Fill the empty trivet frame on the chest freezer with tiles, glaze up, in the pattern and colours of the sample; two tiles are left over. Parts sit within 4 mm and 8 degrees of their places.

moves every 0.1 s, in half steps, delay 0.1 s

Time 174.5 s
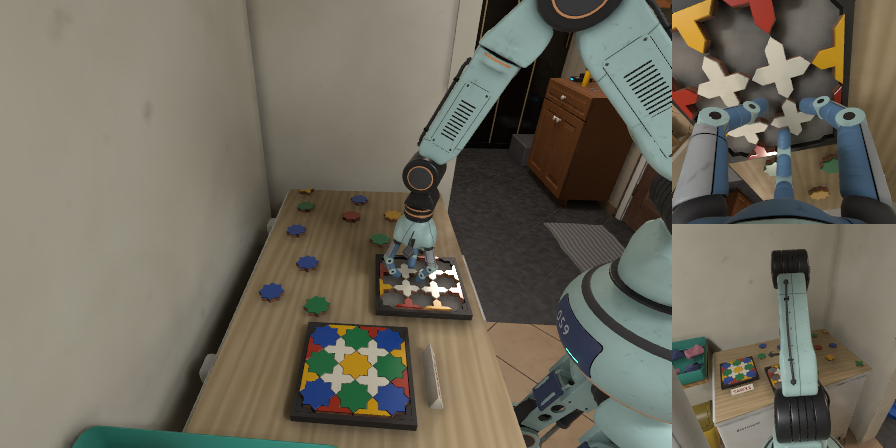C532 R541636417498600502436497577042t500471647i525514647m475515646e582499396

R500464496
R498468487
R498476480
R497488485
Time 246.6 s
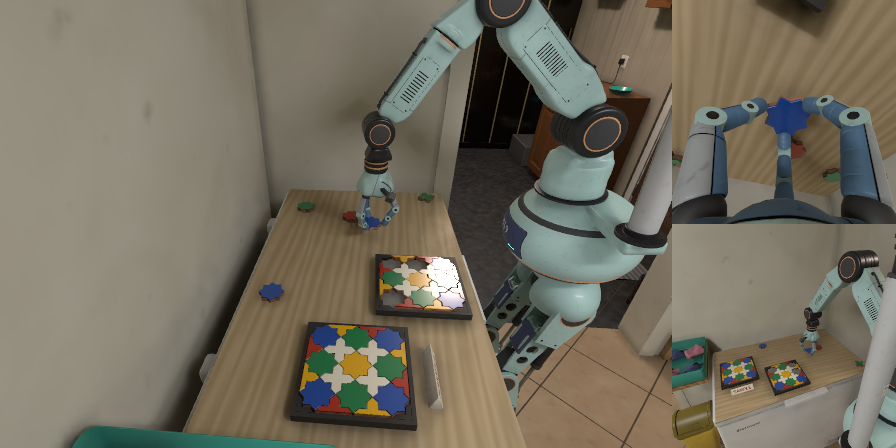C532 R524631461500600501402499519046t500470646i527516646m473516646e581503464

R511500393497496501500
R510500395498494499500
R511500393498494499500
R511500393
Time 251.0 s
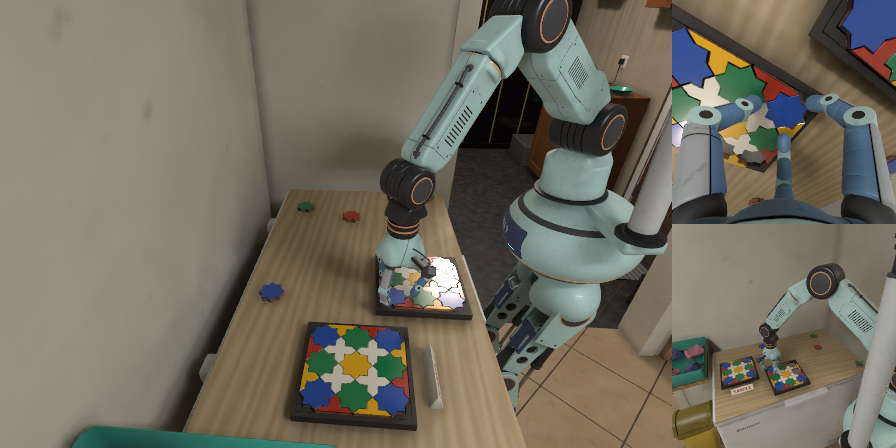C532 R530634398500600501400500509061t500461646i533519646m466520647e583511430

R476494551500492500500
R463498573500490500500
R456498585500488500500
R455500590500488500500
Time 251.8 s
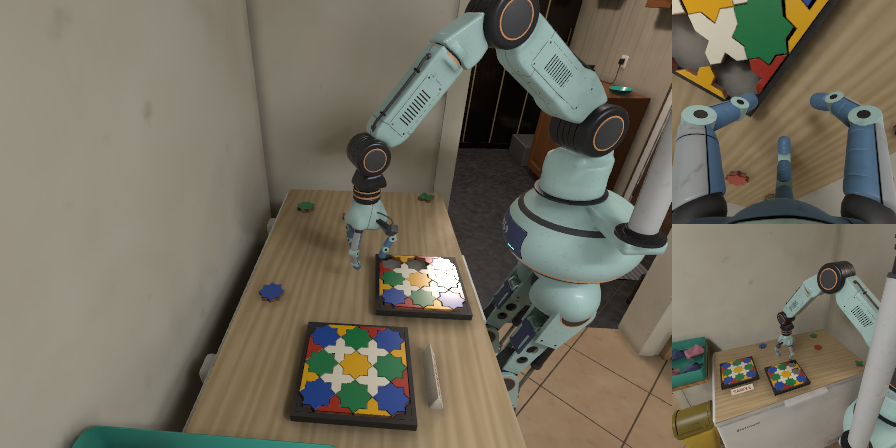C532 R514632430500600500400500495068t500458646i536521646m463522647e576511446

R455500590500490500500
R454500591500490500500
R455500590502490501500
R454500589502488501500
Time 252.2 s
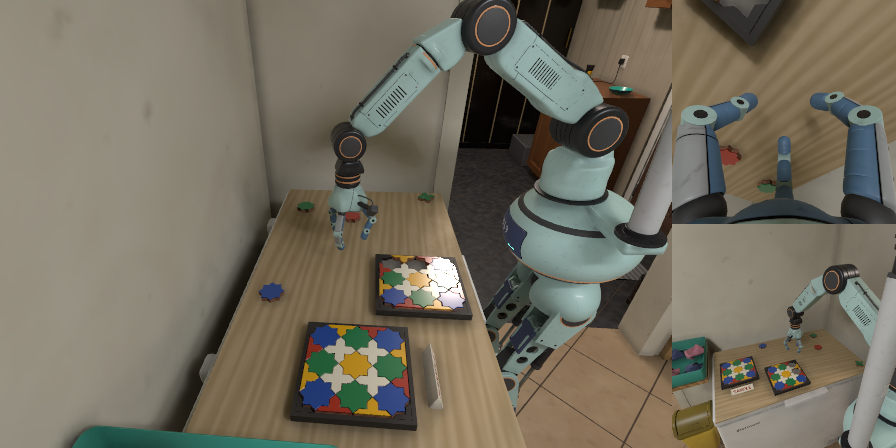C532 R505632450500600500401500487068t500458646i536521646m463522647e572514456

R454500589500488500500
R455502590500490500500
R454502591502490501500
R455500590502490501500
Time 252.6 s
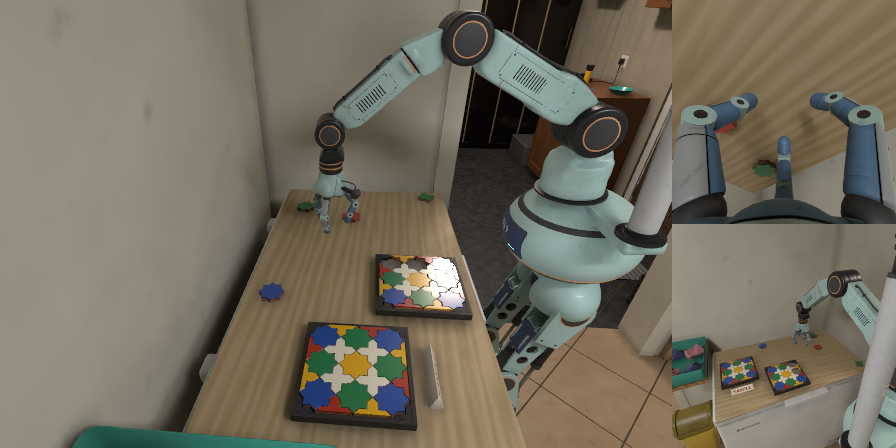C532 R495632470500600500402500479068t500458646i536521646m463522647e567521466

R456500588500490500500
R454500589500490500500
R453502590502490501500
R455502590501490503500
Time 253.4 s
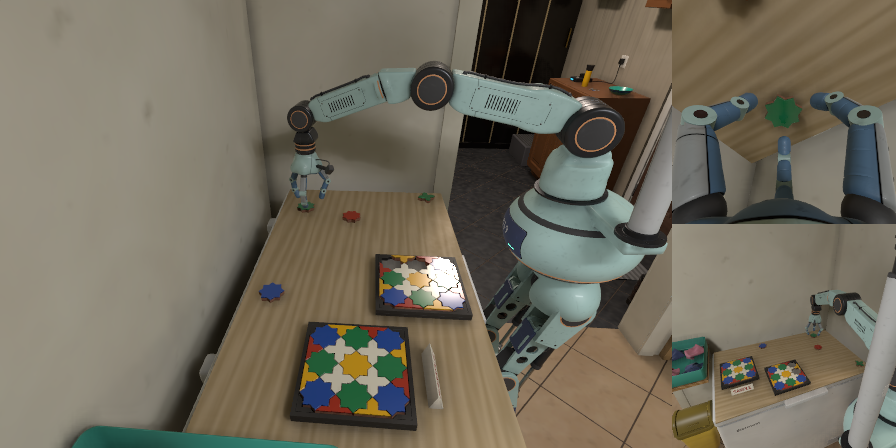C532 R477634506501600499407501464068t500458646i536521646m463522647e559549485

R496512507
R498506499
hold
hold
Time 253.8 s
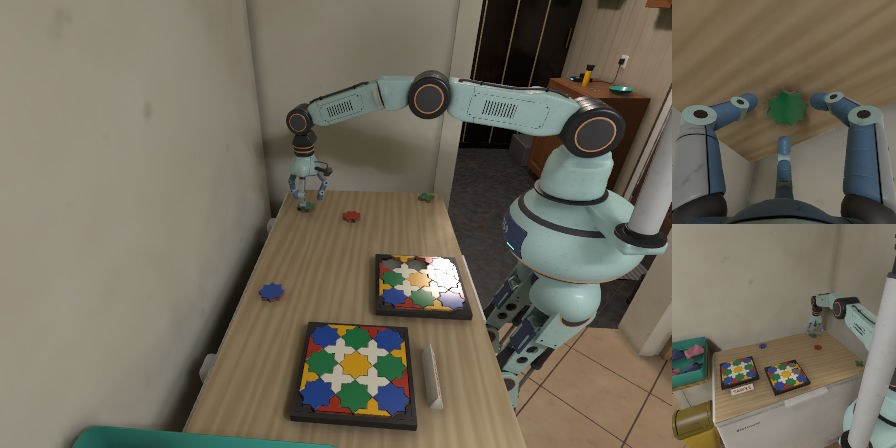C532 R476636508500600500407500463068t500458646i536521646m463522647e558554487

R500500500
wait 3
R500510500t500505500i496498500m505497499
R500518500
R500520500t500505500
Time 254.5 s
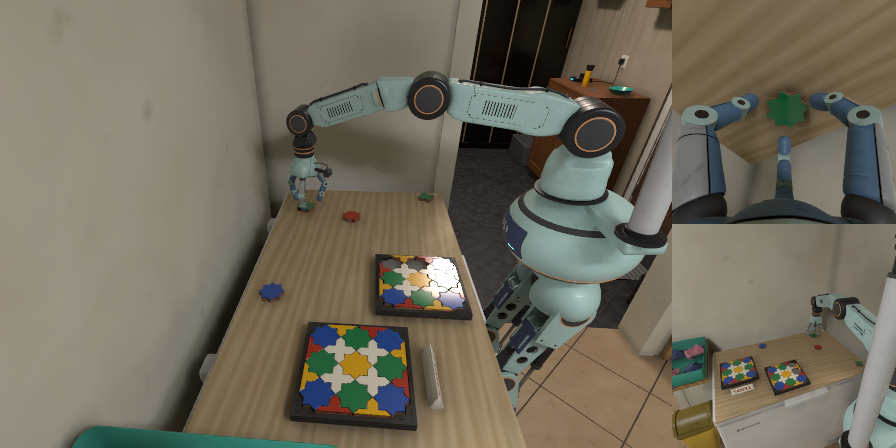C532 R476638508500600500407500463064t500461646i535520646m465520647e558554487

R500516500t500505500i496498500m504497500
R500510500t500505500i496498500
Rt500505500i496498500m503498500
Rt500505500i496498500m504498500
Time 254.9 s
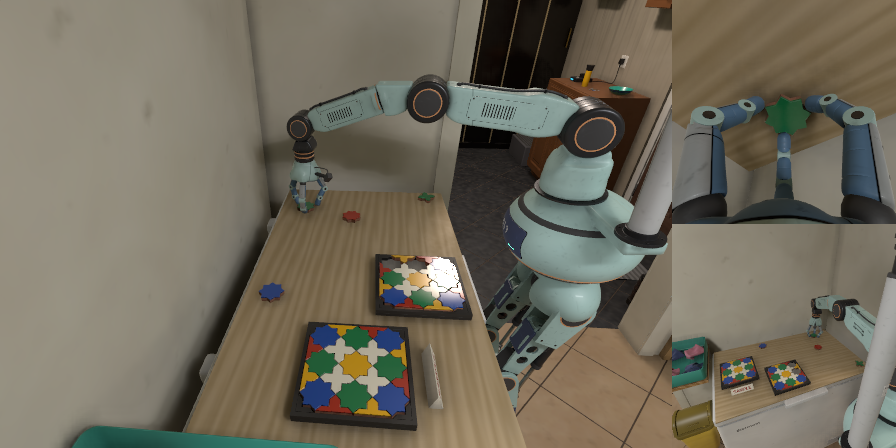C532 R476641508500600500407500463053t500467646i530518646m470517646e558557487

Rt500505500i496498500
Rt500502500i496498500m504498500
Ri498498499m502499499
Rt500504498i495496498m505497498
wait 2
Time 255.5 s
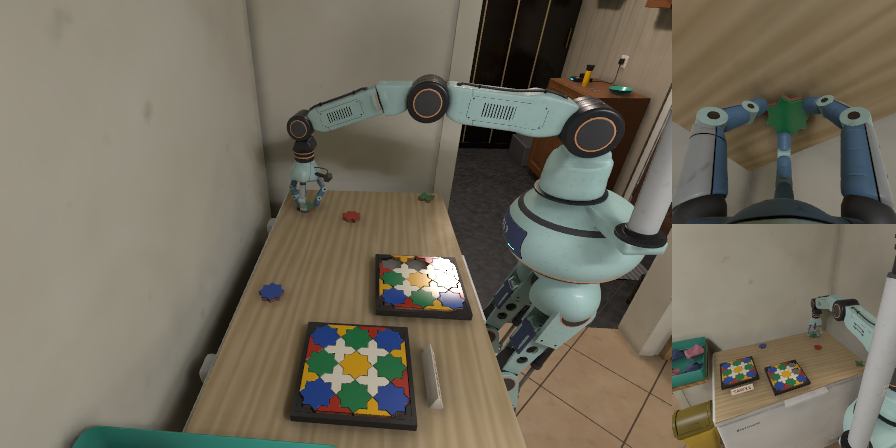C532 R476641508500600500407500463047t500470646i528516646m473516646e558557487

Rt500504499
R500498500
R500484500
R502468497
R519456479500496500500
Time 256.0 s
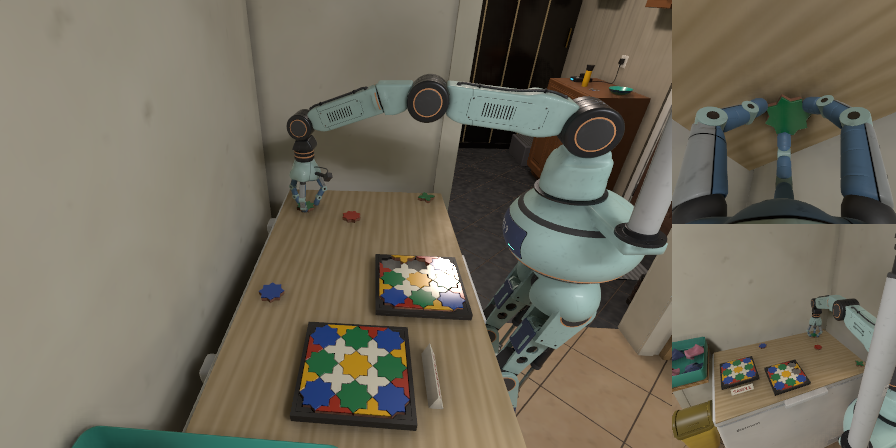C532 R476639508500600500407500463046t500470646i528516646m473516646e558556487

R539454456500492500500
R558466436500490500500
R571486425499492497500
R576496419499492497500
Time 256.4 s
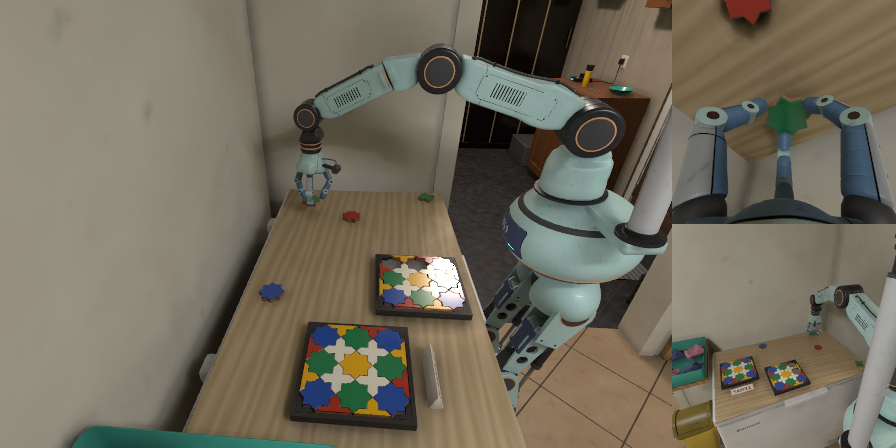C532 R483631499499600500409500459046t500470646i528516646m473516646e562535482

R574500420498490499500
R575500418498490499500
R574500420499492497500
R573498422501492498500
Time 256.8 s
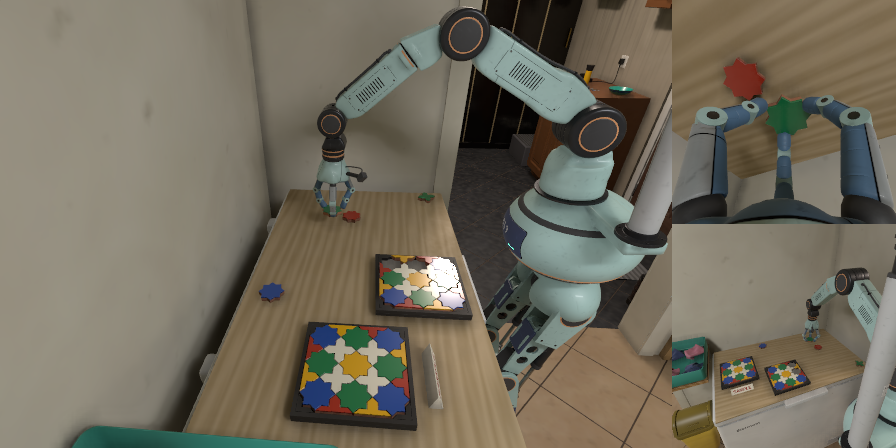C532 R499631482499600500412499453046t500470646i528516646m473516646e570518473

R573500422501492498500
R574500420498492499500
R574500420498490499500
R573498422499490497500
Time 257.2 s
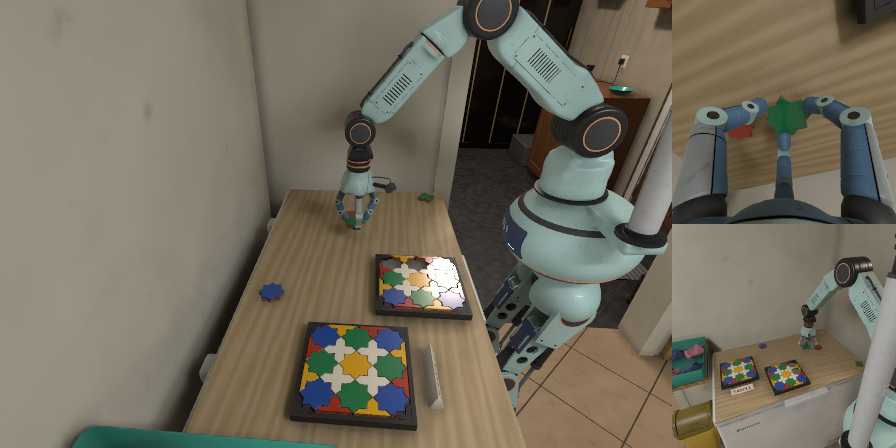C532 R515631464500600500415500447046t500470646i528516646m473516646e577507464

R572500419499490497500
R572500419498492499500
R574500420498492499500
R573500422498492499500
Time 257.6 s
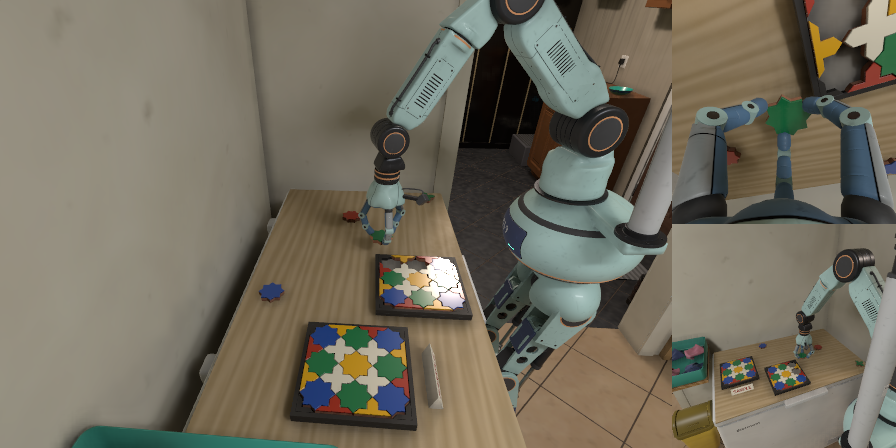C532 R531631446500600500419500441046t500470646i528516646m473516646e584500455

R570502423500492500500
R558502436501492498500
R539504456
R520506477498498499500
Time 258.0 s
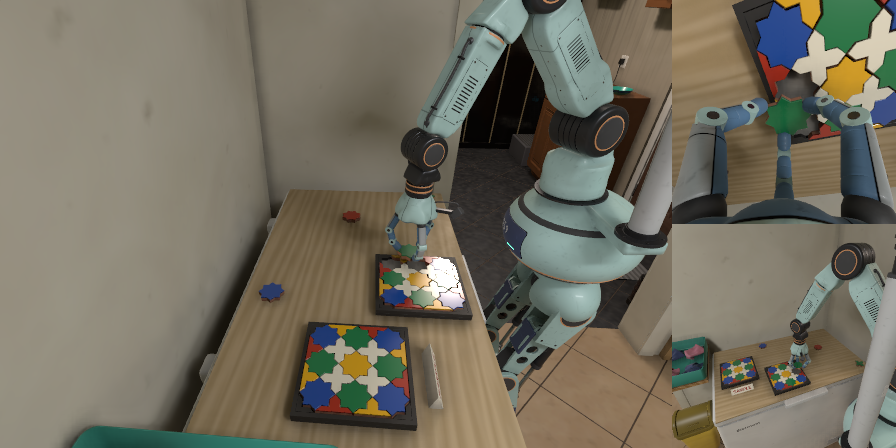C532 R545631430500600501423500437046t500470646i528516646m473516646e590497447

R506510494m503497499
hold
R500502500
hold
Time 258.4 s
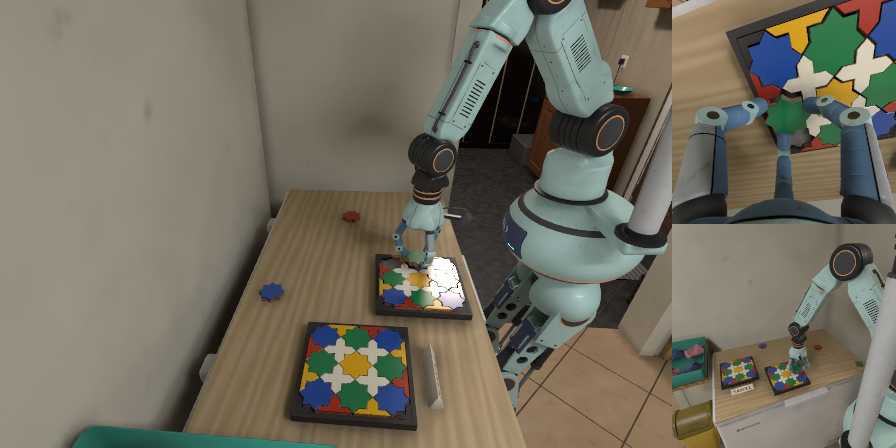C532 R548633427500600500423500436046t500470646i528516646m473515646e591497445

hold
hold
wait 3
R498504499
R499506497500498500500
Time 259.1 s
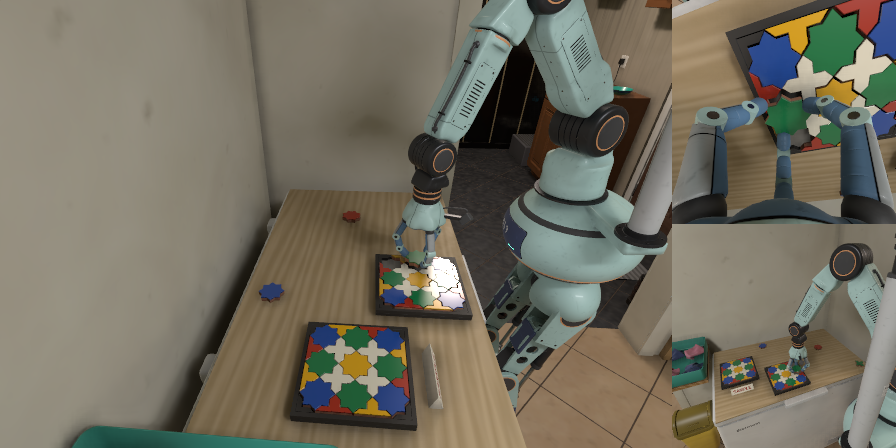C532 R548633427500600500423500436046t500470646i528516646m473515646e591497445

R501506498
R500506500
R499508502
R500506500
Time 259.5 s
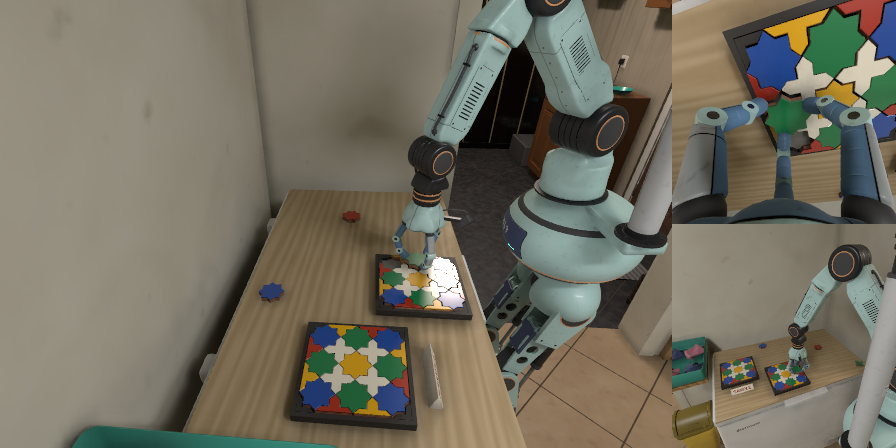C532 R548634427500600500424500435046t500470646i527516646m473515646e590498445

hold
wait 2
Rt500502500i498498500m502499500
Rt500501500i499500500m501500500
Rt500498500i502501500m498501500
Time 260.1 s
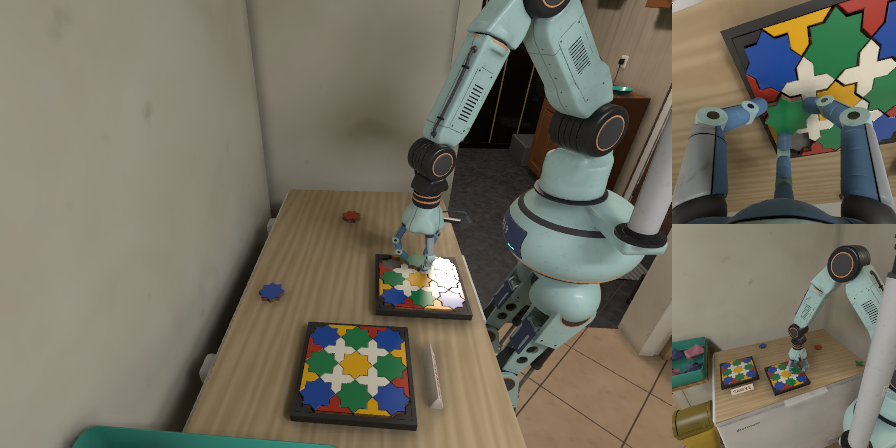C532 R548635427500600500424500435047t500470647i528516646m472516646e589498445

Rt500496500i503502500m497502500
hold
Rt500497500
Rt500498500i501500500
hold
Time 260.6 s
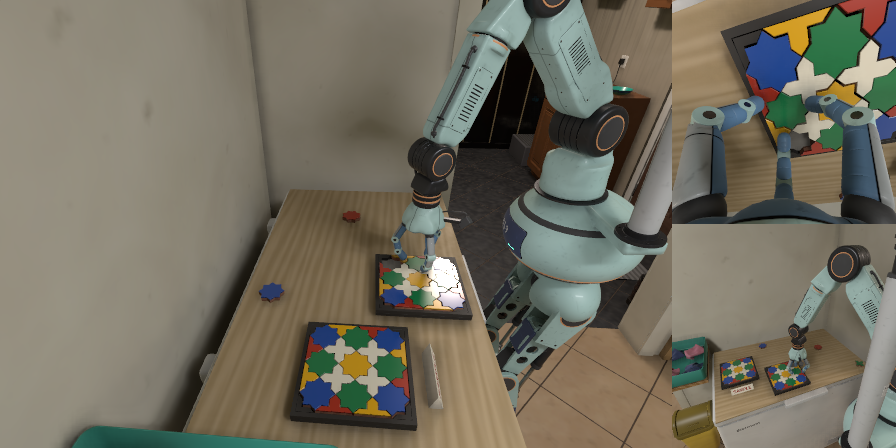C532 R548635427500600500424500435055t500465647i531518647m469518646e589498445

Rt500499500
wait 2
R500486500
R500472500
R500466500
R500468500
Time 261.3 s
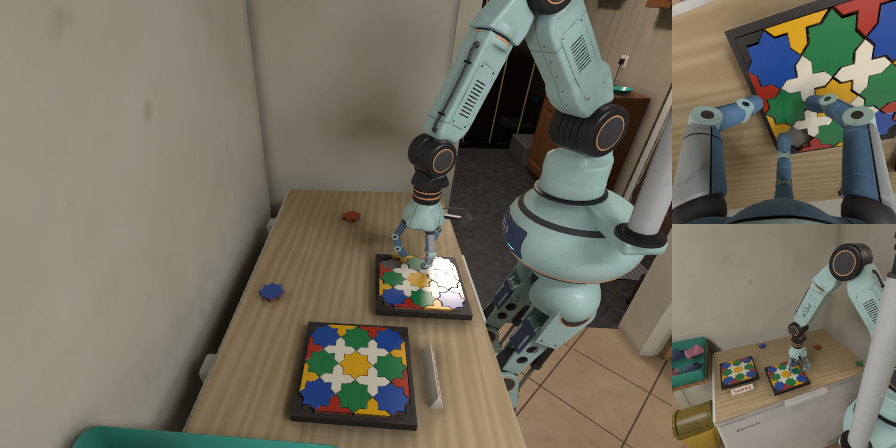C532 R548632427500600500424500435056t500464647i531518647m469518646e591496445

R500480500
hold
hold
hold
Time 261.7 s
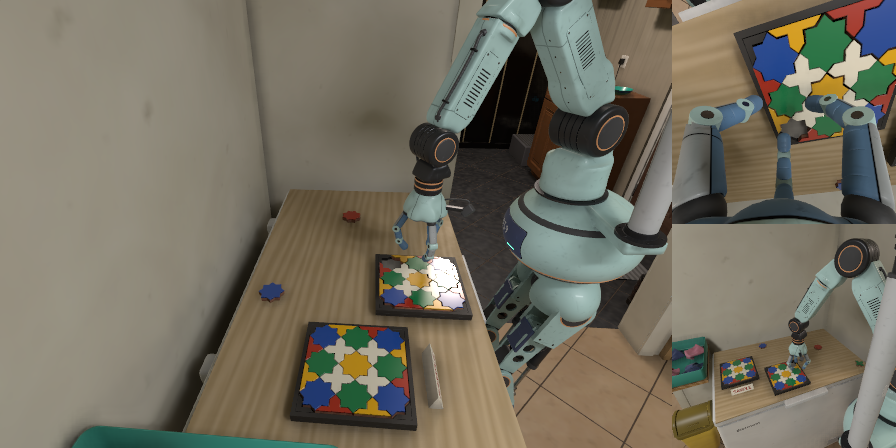C532 R548627427500600500424500435056t500464647i531518647m469518646e594494446

B500502500
B500506500
B500512500
B500518500
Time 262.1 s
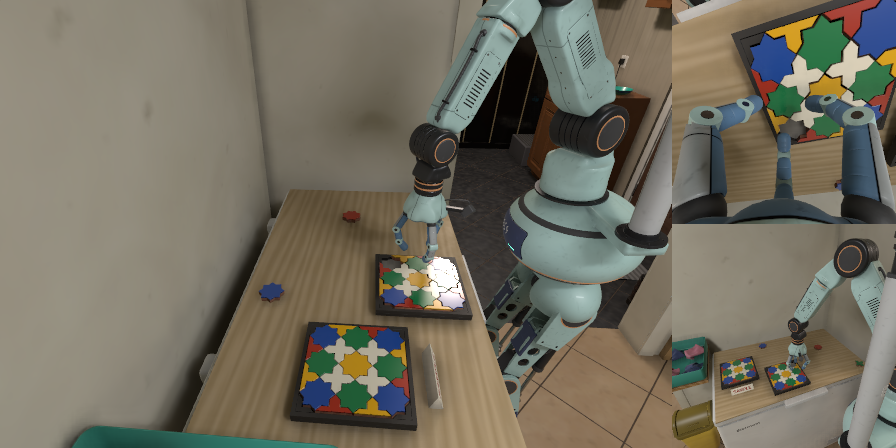C532 R548627426500600500424500435056t500464647i531518647m469518646e594494445

B500523500
B501528500
B501531500
B500533500
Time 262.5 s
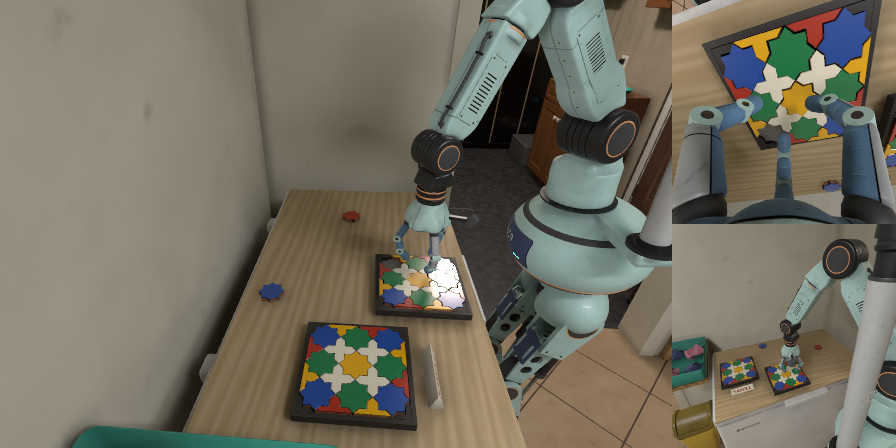C532 R547627415500600500424500435056t500464647i531518647m469518646e593494436

B500535500
B500535500
B501533500
B501532500
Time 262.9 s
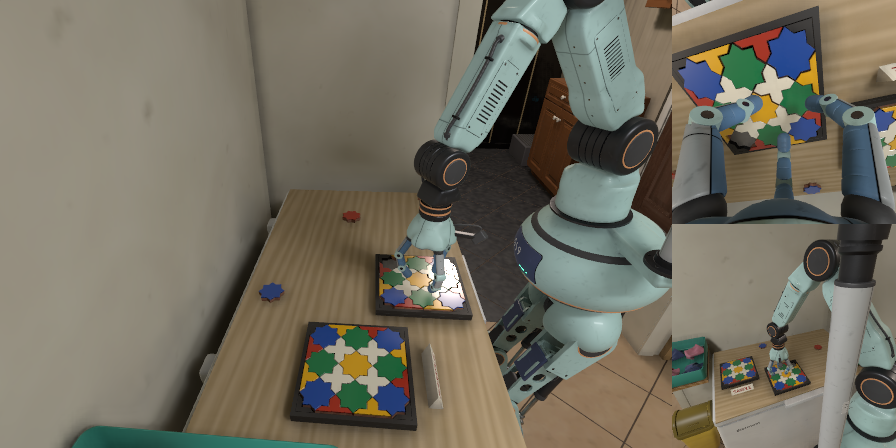C532 R546628400500600500424500435056t500464647i531518647m469518646e592494421

B500529500
B500524500
B500519500
B500514500
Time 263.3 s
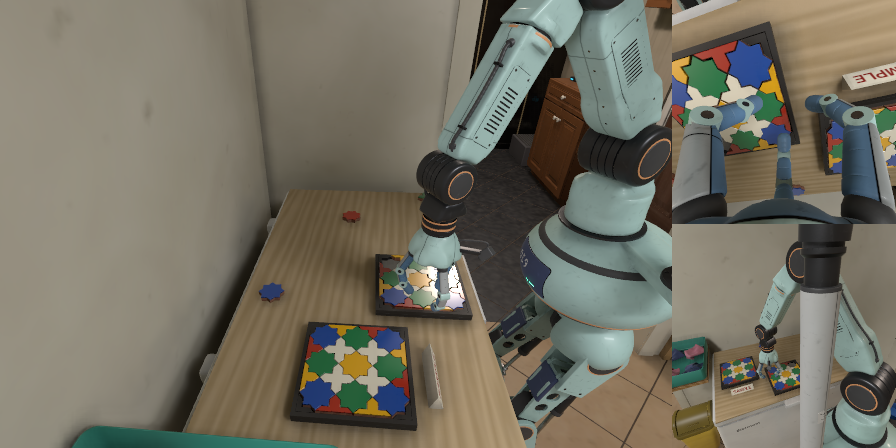C532 R544628387500600500424500435056t500464647i531518647m469518646e590494408

B500508500
hold
hold
R484500507500498500500t500497500i503502500m497502500
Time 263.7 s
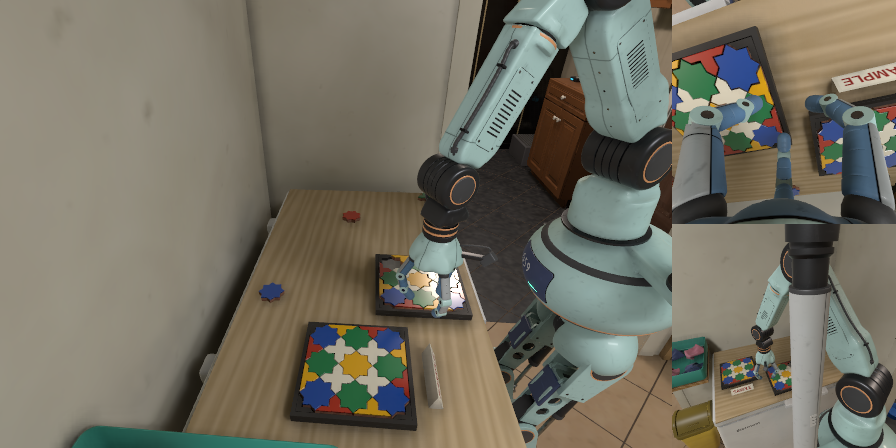C532 R544628385500600500424500435056t500464647i531518647m469518646e590494404

R464502510t500494500i506503500m494504500
R440504516499496502500
R420504523
R408506528501496503500
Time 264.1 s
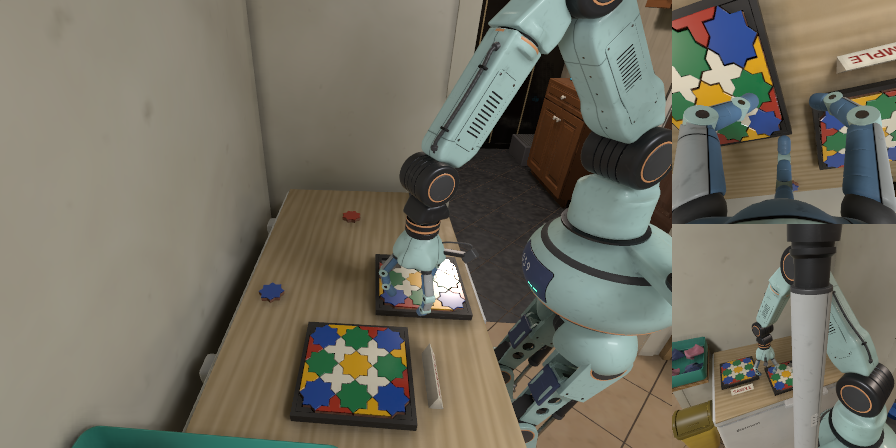C532 R534628388500600500425500434067t500459647i536520646m464521646e586496406

R405506528501496503500
R404506526501496503500
R404506526
R403506527501496503500
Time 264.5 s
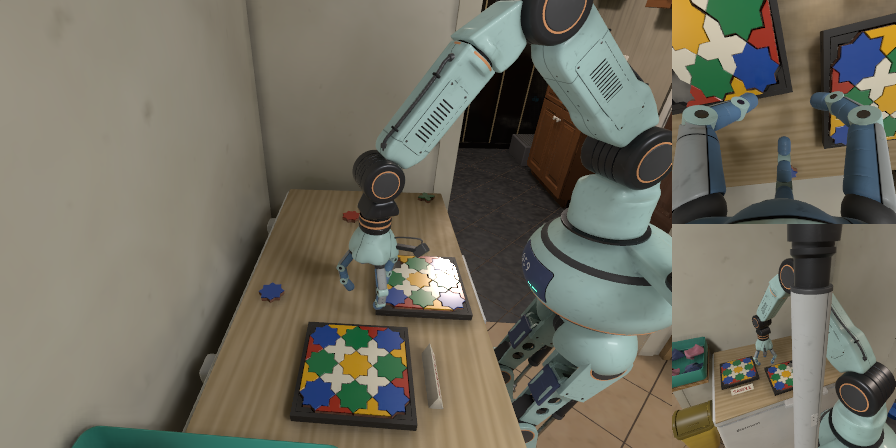C532 R514629394499600500427499432068t500458647i537521646m464521646e576505408

R403506527500496504500
R403506527
R403506527499498502500
R406506527499496502500
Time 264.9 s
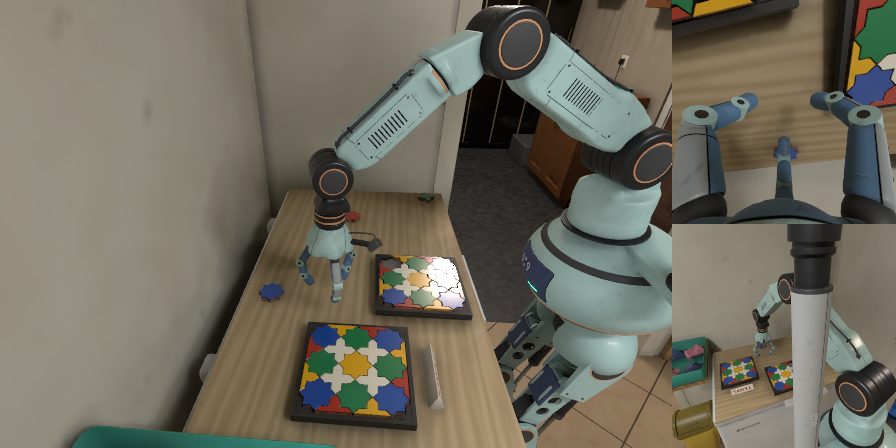C532 R492630400498600500429498430068t500458647i537521646m464521646e566517411

R403506527500496504500
R402508526500496504500
R406510527500496504500
R426516520
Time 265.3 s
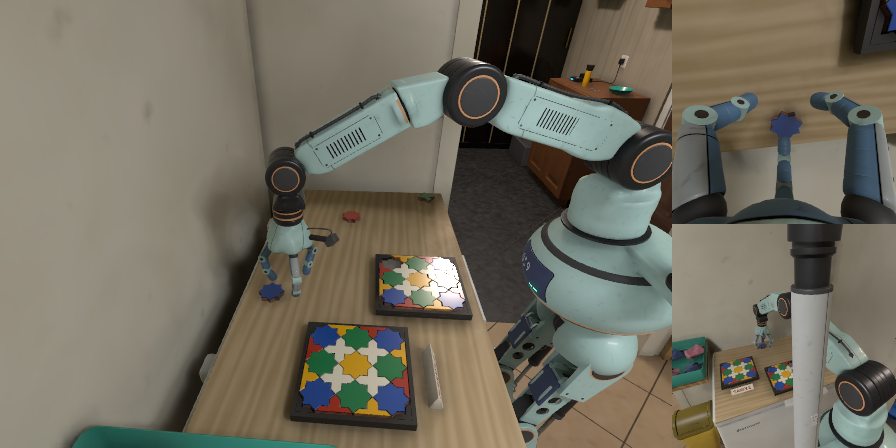C532 R472632406497600499431497428068t500458647i537521646m464521646e556537414

R448520514501498503500
R474518506
R490512501
hold
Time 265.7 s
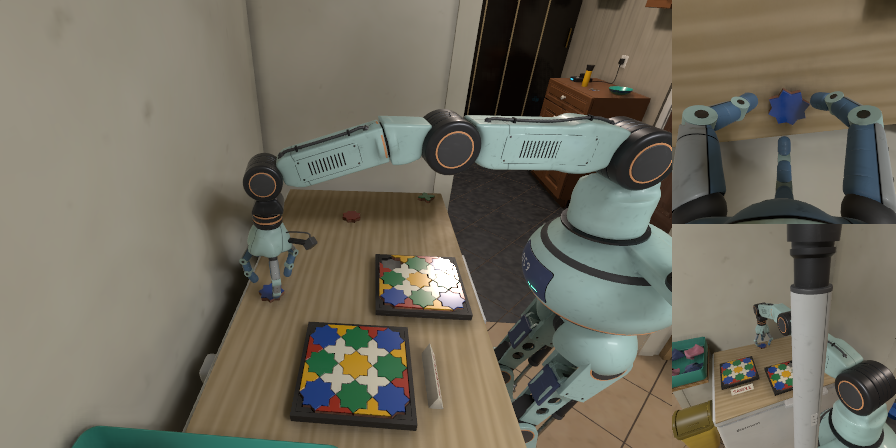C532 R463636409496600499432497427068t500458647i537521646m464521646e551560416

R498502499
hold
hold
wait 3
R499510497t500505500i496498500m504497500
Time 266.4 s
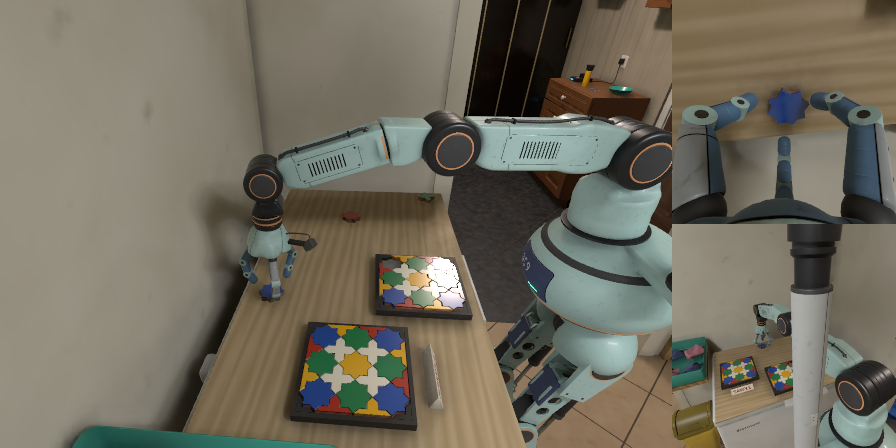C532 R462636409496600499432497427068t500458647i537521646m464521646e551560416

R499520497501502503500
R499522497t500505500i496498500
R500516500500500500500t500505500i496498500m504498500
R500512500t500505500i496498500m504498500
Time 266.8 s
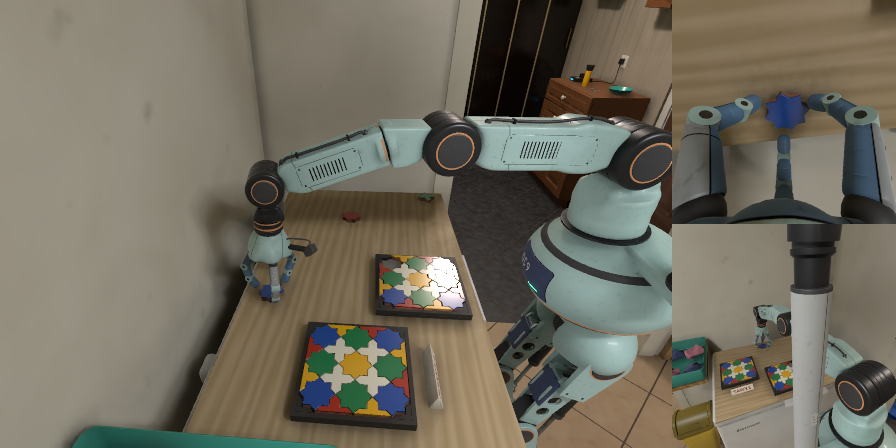C532 R462639408495600500431496428060t500463647i533519647m467519646e551560415

Rt500505500i496498500m504498500
Rt500505500i496498500m504498500
Rt500505500i496498500m504498500
Rt500501500i496497500m504498500
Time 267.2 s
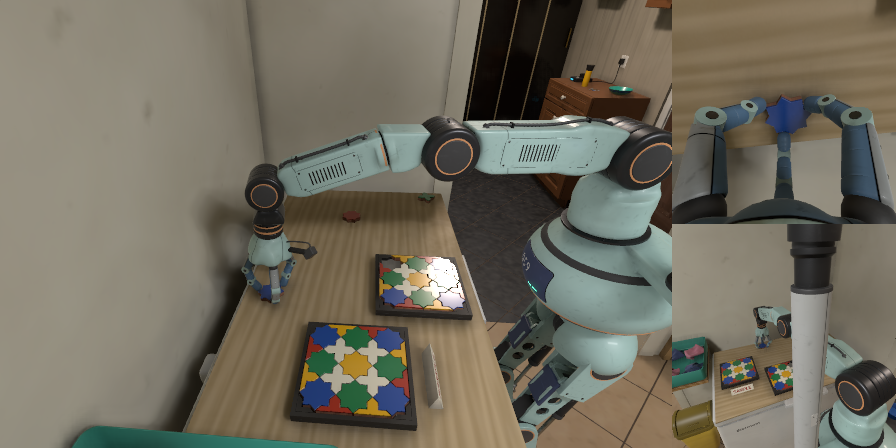C532 R462641408495600500431496427049t500469647i529517647m471517646e550563415

Rt500502499i498498499m501499499
R500502500t500506498i494496498m505497498
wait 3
R500500500
R500492500
R500476500500498500500
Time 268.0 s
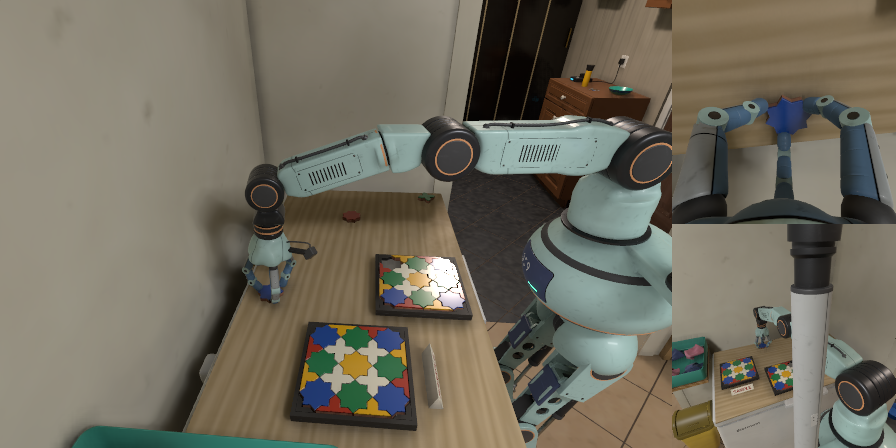C532 R462641408495600500431496427046t500471647i527516647m473516646e550563415

R511462504500492500500
R535456511500484500500
R559460518500478500500
R583474525501474498500
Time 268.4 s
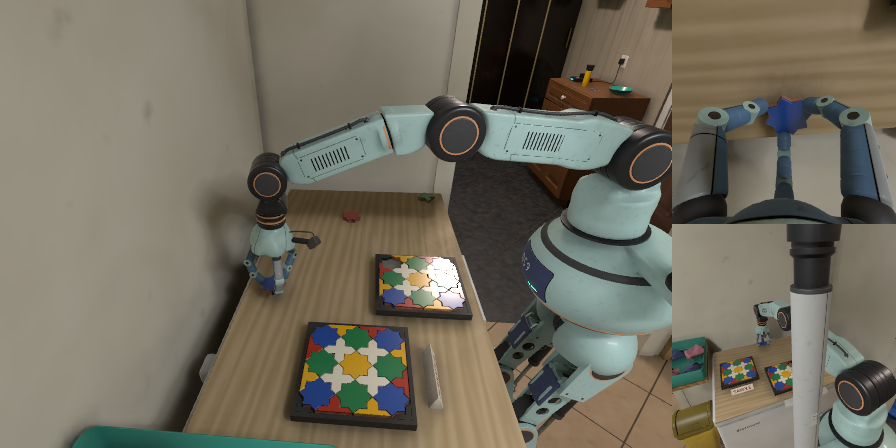C532 R465634410495600499436496423046t500471647i527517647m473516646e552549416

R600490530502474497500
R608498532502474497500
R608500532499474497500
R608500532500472496500
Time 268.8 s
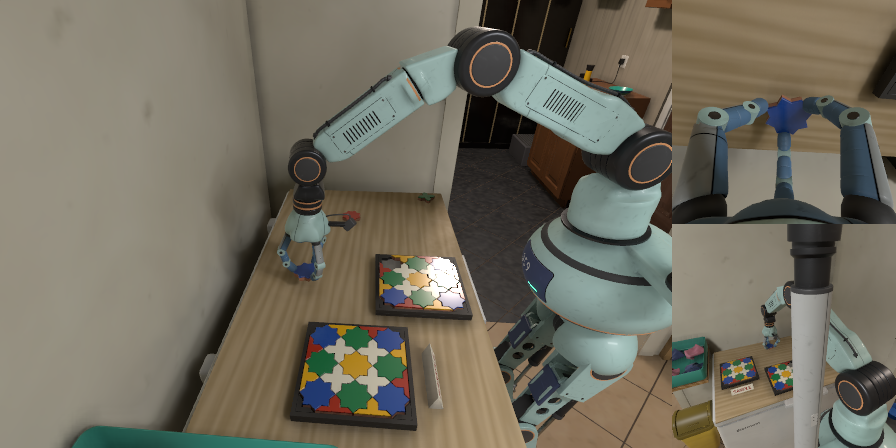C532 R485631415495600499452497412046t500471647i527517647m473516646e562523419

R607500531500472496500
R607500531502472497500
R606502533502472497500
R606502533500474496500
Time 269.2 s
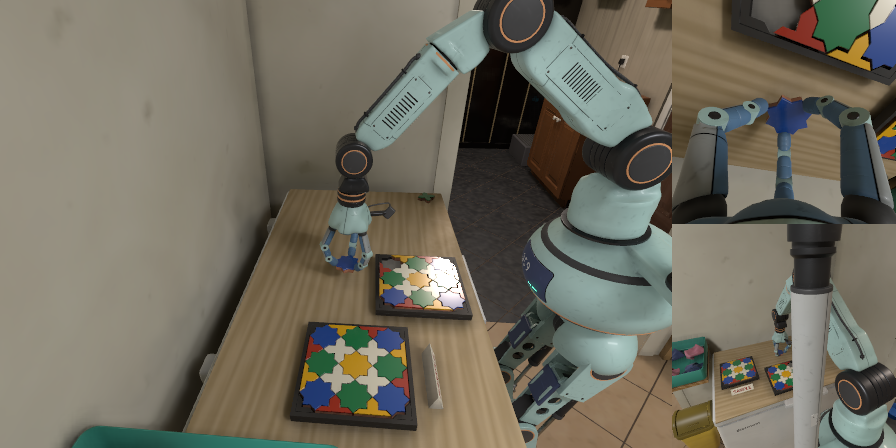C532 R508631422496600499471498404046t500471647i527517647m473516646e573508423

R598502531499476497500
R577502523501482498500
R552504514501488498500
R525508505
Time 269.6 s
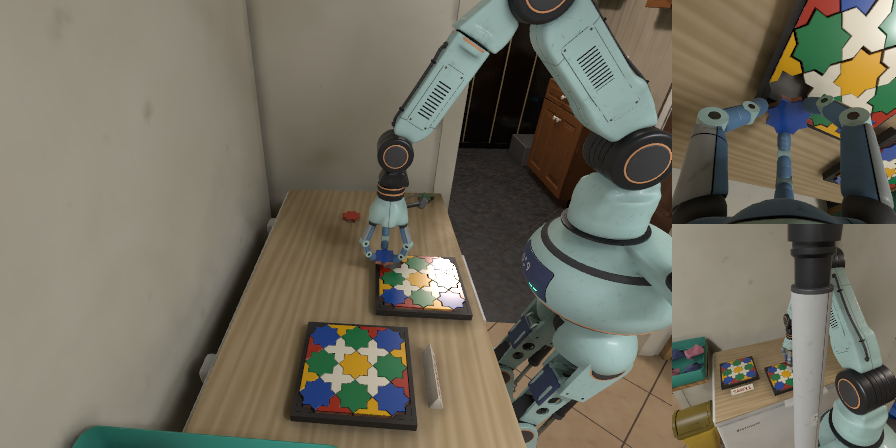C532 R529631428497600498489498401046t500471647i527517647m473516646e582499426

R506510501
hold
hold
R500500500
